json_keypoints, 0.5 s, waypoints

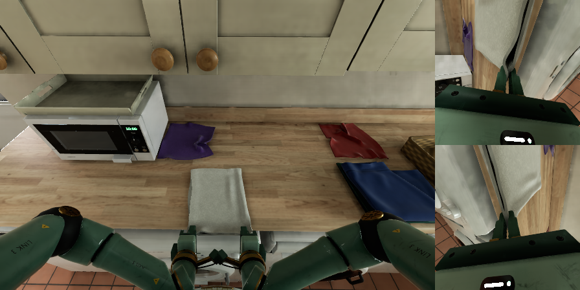R 315 -90 938, 80 0 -60, 60 0 80, 6. L 318 86 936, 81 0 -59, -59 0 -81, 7. Base. Head 0 46. Camera 99 0 1583, 70 0 -72, 0 -100 0
{"right": {"points": [218.9, -89.8, 1010.0, 307.5, -89.7, 928.1, 322.9, -89.6, 948.7]}, "left": {"points": [220.8, 86.2, 1007.0, 309.7, 85.7, 925.2, 325.9, 85.6, 947.4]}, "base": [0.0, 0.0, 0.000], "head": [0.001, 0.799]}

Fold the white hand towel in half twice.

{"right": {"points": [242.4, -90.2, 1089.3, 320.9, -90.7, 997.7, 337.7, -90.6, 1015.4]}, "left": {"points": [248.0, 86.8, 1086.1, 325.7, 86.0, 993.8, 343.9, 85.9, 1012.9]}, "base": [0.0, -0.2, 0.000]}
